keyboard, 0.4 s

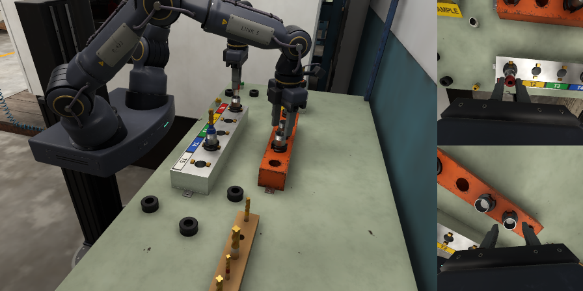R 175 386 718, 0 100 0, 39 0 -92, 51. L 63 361 978, 0 100 0, -31 0 -95, 24. Base. Camera 1369, 0 53 85, 100 -1 0

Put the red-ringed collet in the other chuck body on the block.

R> f22 w1 e1 L> f13 w1 x24
